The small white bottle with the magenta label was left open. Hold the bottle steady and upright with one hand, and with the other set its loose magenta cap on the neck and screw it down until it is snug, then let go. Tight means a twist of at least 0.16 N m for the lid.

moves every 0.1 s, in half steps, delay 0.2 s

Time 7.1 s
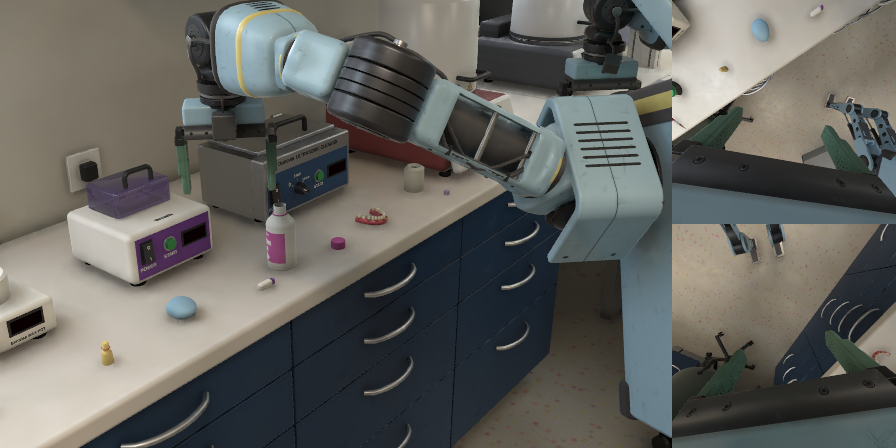C524 R613612593500600500401500489110e689568585 L462608520500600500599500510110e513557463

hold
R497504500497502503500 L501502507500498500500
R492508500493506507500 L502504517500494500500
R482518501485514511500 L504508534500488500500
R470526500478522517500 L507510553500482500460
R460534501471528524500 L510516567500478500460
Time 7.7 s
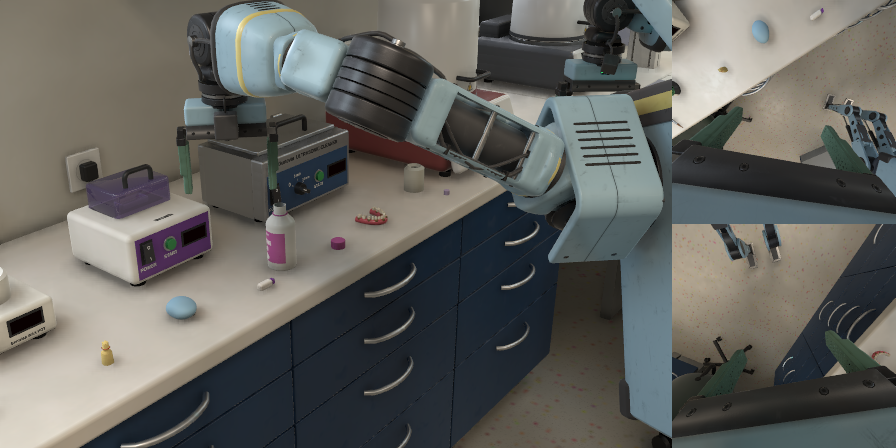C524 R612613593497600496400496493110e689569586 L462609523500600500599500514110e513557464

R455540503465532529500 L512520578500474500464
R452542503463534534500 L513520586500470500500
R450540502463536534500 L513520588500468500500e484502566
R449540503462536532500 L514522587501470501500
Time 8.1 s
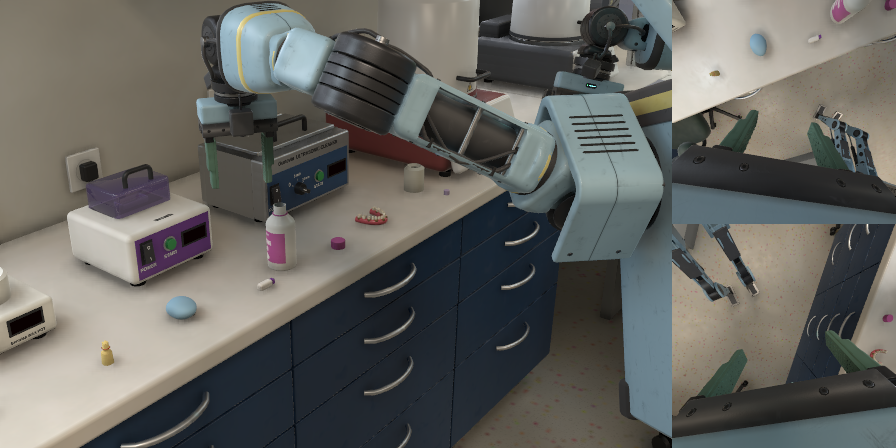C524 R603621593475594476404479518110e690580589 L464612538500600499595500531063e509558473

R450538505462536532500 L513524586501470501500
R452538506462536532500 L513524586503470500500
R450536507462534532500 L513526586501470499500e499500576
R451536509462536532500 L513528586500470500500
